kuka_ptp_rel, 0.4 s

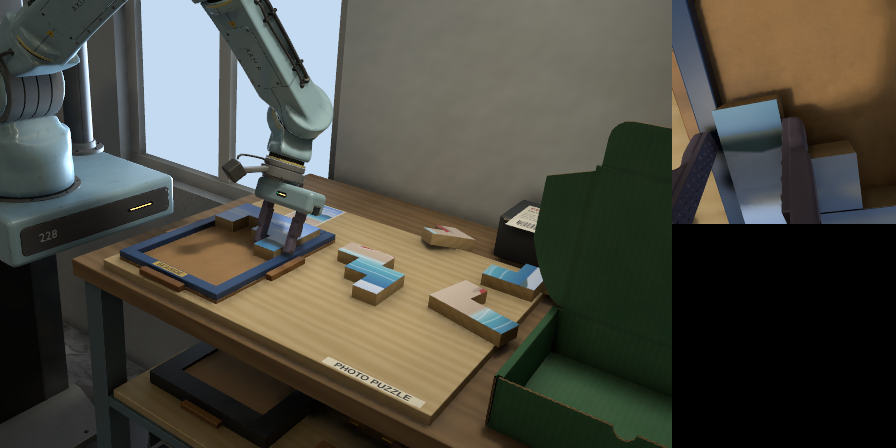R joints 1 47 37 115 -77 66 -32, 474 131 46, 0 -38 -93, -100 -1 1, 45. Torso joints 512. Base. Camera 1070 -578 456, -51 77 -38, 82 57 8

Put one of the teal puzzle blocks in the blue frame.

PTP_REL {A1 0.19, A2 -0.89, A3 0.39, A4 0.32, A5 0.62, A6 0.37, A7 -0.57}
